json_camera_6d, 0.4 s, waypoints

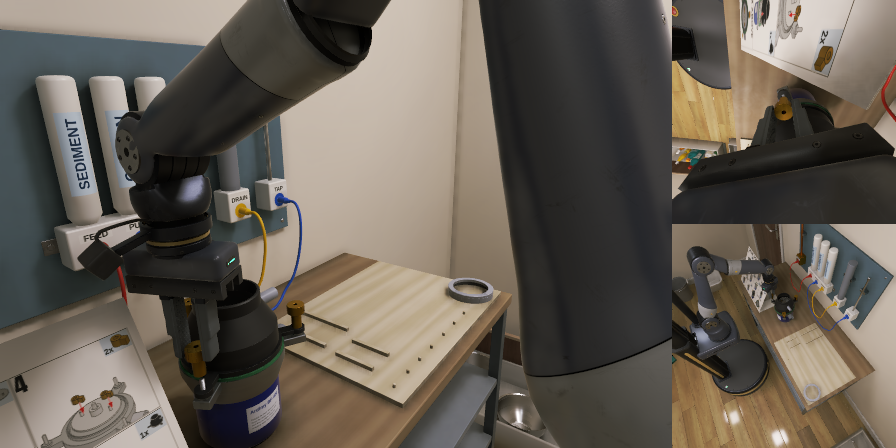R -158 138 468, 4 95 30, -97 -3 23, 24. Base. Camera 457, -4 -96 -29
{"arm": {"position": [-0.158, 0.138, 0.468], "rotation": [-0.229, 0.297, -0.927, -0.973, -0.033, 0.229], "gripper": 0.024}, "base": [0.000, 0.000, 0.000]}

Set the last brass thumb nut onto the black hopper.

{"arm": {"position": [-0.158, 0.148, 0.472], "rotation": [-0.229, 0.296, -0.927, -0.973, -0.032, 0.230], "gripper": 0.000}, "base": [0.000, 0.000, 0.000]}
